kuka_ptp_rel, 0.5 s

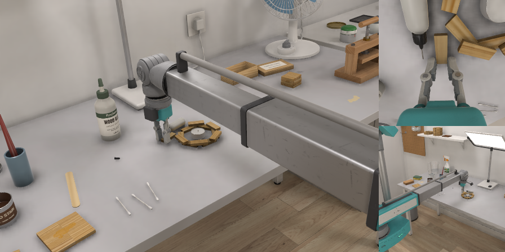R joints -89 244 244 1 -91 75, 64 967 15, -1 -1 -100, 25 -97 1, 15. Torso joints 460. Camera -417 107 581, 48 73 -48, 80 -59 -8

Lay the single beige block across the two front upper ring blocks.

GRIP(9.0)
SET_torso({t1 30.0})
